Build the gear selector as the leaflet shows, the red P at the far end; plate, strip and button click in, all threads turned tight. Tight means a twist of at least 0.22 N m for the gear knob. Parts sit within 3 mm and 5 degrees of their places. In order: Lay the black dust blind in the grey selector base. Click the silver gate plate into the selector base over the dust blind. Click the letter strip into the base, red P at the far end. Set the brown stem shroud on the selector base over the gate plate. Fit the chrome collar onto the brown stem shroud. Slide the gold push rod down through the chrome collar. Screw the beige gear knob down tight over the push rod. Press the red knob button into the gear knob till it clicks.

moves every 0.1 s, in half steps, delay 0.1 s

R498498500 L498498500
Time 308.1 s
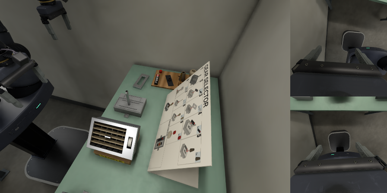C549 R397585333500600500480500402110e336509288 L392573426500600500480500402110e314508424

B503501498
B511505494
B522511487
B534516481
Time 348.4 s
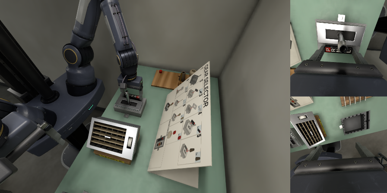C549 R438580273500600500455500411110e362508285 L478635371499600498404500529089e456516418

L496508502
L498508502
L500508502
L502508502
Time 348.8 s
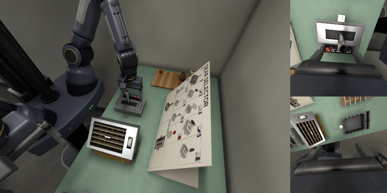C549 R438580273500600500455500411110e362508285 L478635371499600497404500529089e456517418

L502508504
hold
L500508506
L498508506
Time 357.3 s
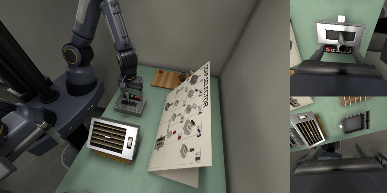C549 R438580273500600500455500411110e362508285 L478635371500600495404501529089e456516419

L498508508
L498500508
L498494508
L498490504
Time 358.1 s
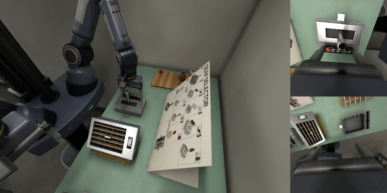C549 R438580273500600500455500411110e362508285 L478634372500600499404500529089e455516418

L498506500
L498512500498500500500
L498516500
L498514502
L498514504
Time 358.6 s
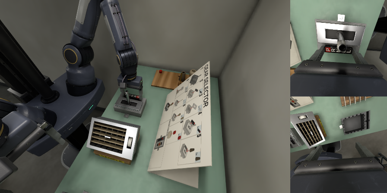C549 R438580273500600500455500411110e362508285 L478635371500600497404501529089e456516418

L498514506
hold
hold
L500510506
L502508506
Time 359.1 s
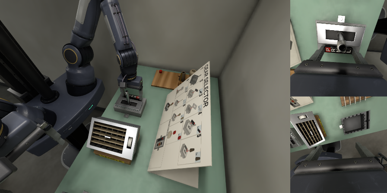C549 R438580273500600500455500411110e362508285 L478635371500600495404501529089e456516419

L502508508
L502508508
L500508510
L498508510
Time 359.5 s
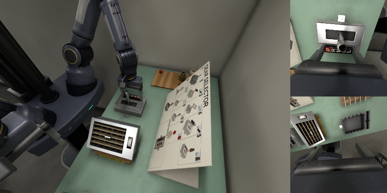C549 R438580273500600500455500411110e362508285 L478635371500600496404501530089e456516419

L496508510
L496510508
L494510506
hold
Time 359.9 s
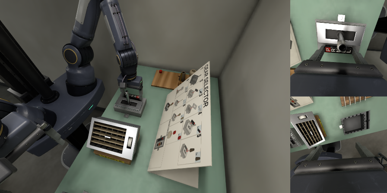C549 R438580272500600500455500411110e362508285 L478635371500600496404501529089e456516418

L494508504
L496508504
L498508502
L498508502
L500508502
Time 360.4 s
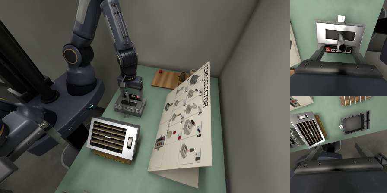C549 R438580273500600500455500411110e362508285 L478635371499600496404501529089e456516419

L502508502
L502508504
L502508506
L500508506
L498508506
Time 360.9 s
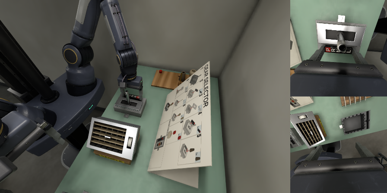C549 R438580273500600500455500411110e362508285 L478635371500600495404501529089e456516419

hold
hold
L498512506
L498514506
hold
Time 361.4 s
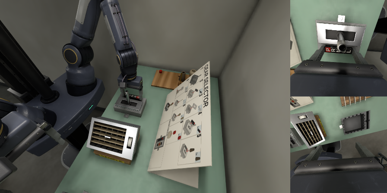C549 R438580273500600500455500411110e362508285 L478635371500600495404501529089e456516419

hold
L500510506
L502508506
L502508508
hold
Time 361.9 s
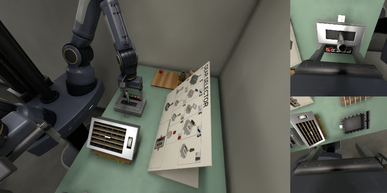C549 R438580273500600500455500411110e362508285 L478635371500600496404501530089e456516419

L500508510
L498508510
L496508510
L496510508
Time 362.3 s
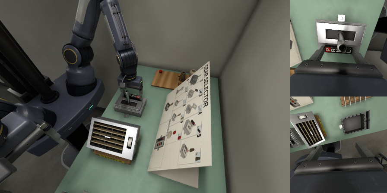C549 R438580272500600500455500411110e362508285 L478635371500600497404501530089e456516418

L494508506
hold
L494508504
L496508502
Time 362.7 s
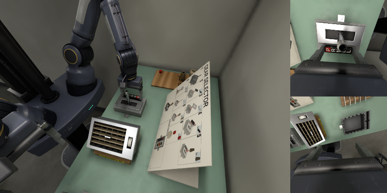C549 R438580273500600500455500411110e362508285 L478635371499600496404500529089e456516419

hold
L498508502
L500508502
L502508502
L502508504
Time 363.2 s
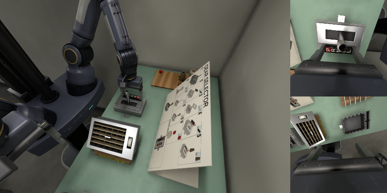C549 R438580273500600500455500411110e362508285 L478635371500600495404501529089e456516419

L502508506
L500508506
L498508506
hold
hold
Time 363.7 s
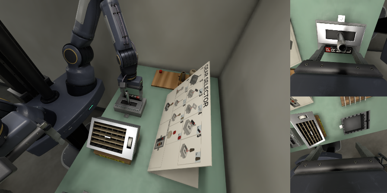C549 R438580273500600500455500411110e362508285 L478635371500600496404501529089e456516419

L498512506
L498514506
hold
hold
L498506508
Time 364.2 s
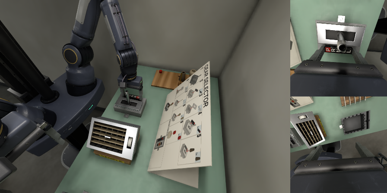C549 R438580273500600500455500411110e362508285 L478635371500600495404501529089e456516419

L498500508
L498494506
L498490504
L498490502
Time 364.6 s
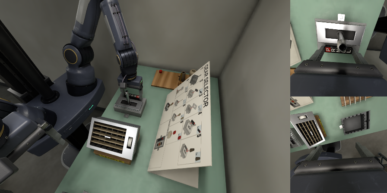C549 R439580273500600500455500411110e362508285 L478634372499600498404500529089e455516418

L498494500
hold
hold
hold
L498500502496500502500
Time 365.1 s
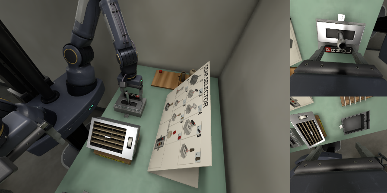C549 R438580273500600500455500411110e362508285 L478634372500600498404500529089e455516419

L498500502494500502500
L500500502492500502500
L498500502494500500500
L498500502496500500500
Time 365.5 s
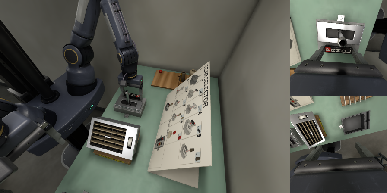C549 R438580273500600500455500411110e362508285 L478634372498600494404500529089e455516420

hold
hold
L498506500
L498512500
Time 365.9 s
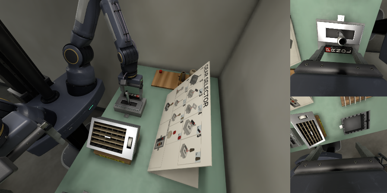C549 R438580273500600500455500411110e362508285 L478634372498600493404500529089e454516421

L498514500
L498512500
L498510500
hold
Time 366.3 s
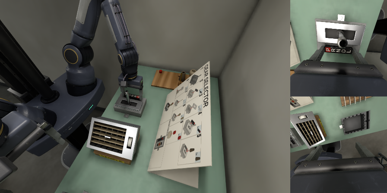C549 R438580273500600500455500411110e362508285 L478636372498600493404500529089e456517420

hold
L498510500498500502500
L498504502
hold
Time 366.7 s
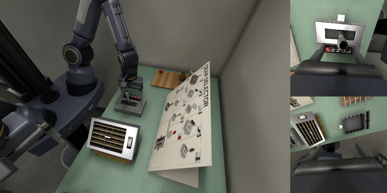C549 R438580273500600500455500411110e362508285 L478636372498600493404500529089e457517419

L498504502
L498510502
L498516502
L498524502
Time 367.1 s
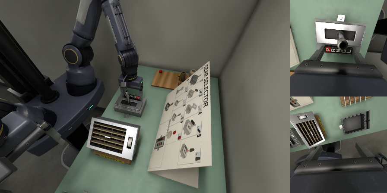C549 R438580273500600500455500411110e362508285 L478636372498600493404500529089e457517419

L498530502
hold
hold
L498530502
hold
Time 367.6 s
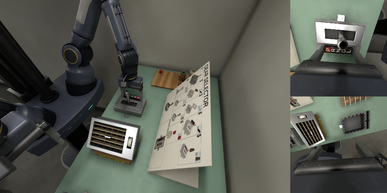C549 R438580273500600500455500411110e362508285 L478637372498600493404500529089e457517419

hold
L498520502
L498510502
L498502502
L498496500
L498494500
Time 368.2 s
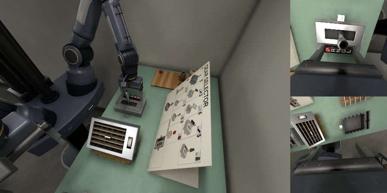C549 R438580273500600500455500411110e362508285 L478637372498600493404500529089e457517420

hold
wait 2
L498494500500500500511
hold
hold
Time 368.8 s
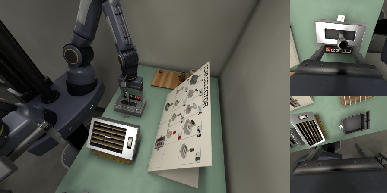C549 R438580273500600500455500411110e362508285 L478637372498600493404500529089e457517419

hold
hold
hold
L498498502
L498486502
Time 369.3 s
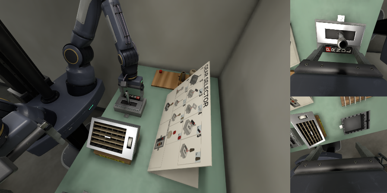C549 R438580273500600500455500411110e362508285 L478636372498600493404500529100e456517420

L498476500
L498480500
hold
L500498500
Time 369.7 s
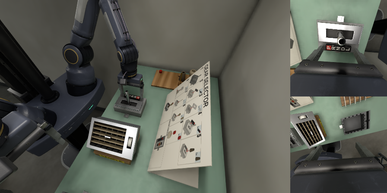C549 R438580273500600500455500411110e362508285 L478632372498600493404500529100e453515421

hold
L500498504500498500460
L513490520500496500460
L531480539500490500460
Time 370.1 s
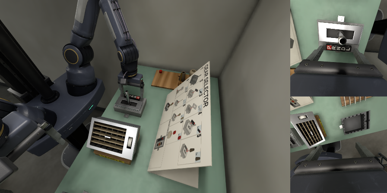C549 R438580273500600500455500411110e362508285 L479632372498600493404500528100e453515421

L554472554502478500500
L568470558502468500460
L580470559502462500472
L584472557504460500500
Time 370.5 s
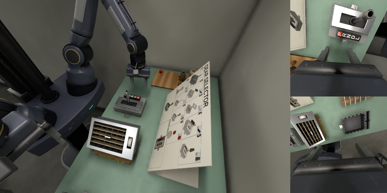C549 R438580273500600500455500411110e362508285 L490627382499600493401499512060e449514425

L584476555504460500500
L582478553504460498500
L582480553504460498500
L586480555504460500500
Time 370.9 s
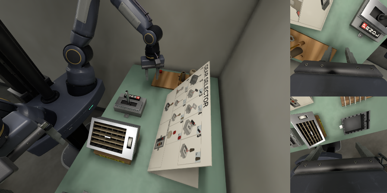C549 R438580273500600500455500411110e362508285 L508622394500600495401500483043e452516426

L586484555502460500500
L584486551502462500500
L584488551502462500500
L586490551502460502500
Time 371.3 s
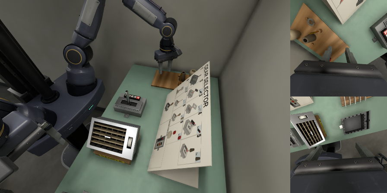C549 R438580273500600500455500411110e362508285 L526619404501600497410499457043e459520426

L588496551504460502500
L588504545504462500500
L585512537502464500500
L577522525502470500500
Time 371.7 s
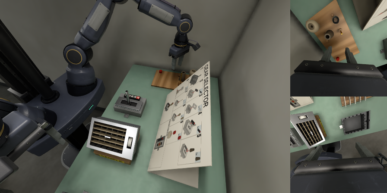C549 R438580273500600500455500411110e362508285 L544619414500600499425499434043e470529424

L556526508502480500500
L534526493
L514516491
L504504496500500498500
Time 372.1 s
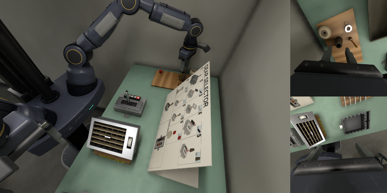C549 R439580273500600500455500411110e362508285 L555624415499600500434499425043e480539421

hold
hold
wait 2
L496498498
Le500502506
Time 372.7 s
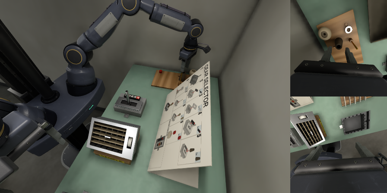C549 R438580273500600500455500411110e362508285 L555624415500600500434500425043e481540421

hold
hold
hold
L498514500
L498532500
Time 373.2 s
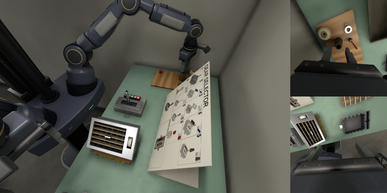C549 R438580273500600500455500411110e362508285 L555624415500600500434500425043e481540422

L498542500
L498538500
L498530500
L498526500
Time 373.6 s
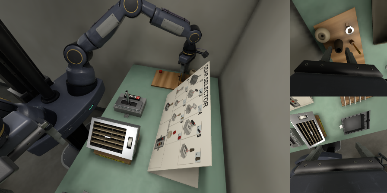C549 R439580273500600500455500411110e362508285 L555632415500600500434500425043e483543422

L498514498
hold
hold
hold
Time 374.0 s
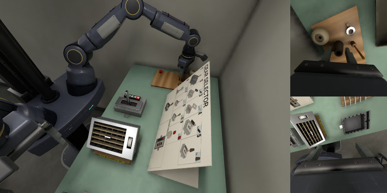C549 R438580273500600500455500411110e362508285 L555635415500600500434500425043e484544422

L498498500500500500460
L498498500500500500460
L498498500500500500460
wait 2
L498498500500500500470
